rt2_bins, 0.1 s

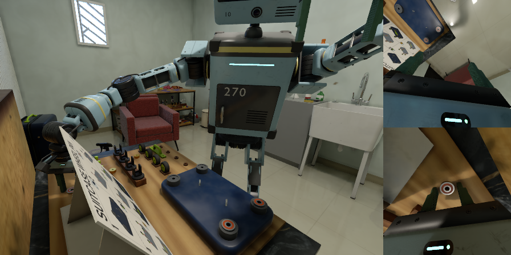R 491 -592 26, 0 0 -100, 34 -94 0, 46. L 485 117 513, 0 0 -100, 0 100 0, 110. Base. Camera 929 -75 439, -93 -19 -31, -21 98 3

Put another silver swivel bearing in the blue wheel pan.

0 128 128 128 128 128 128 188 128 128 128 128 128 128 0 128 128 128
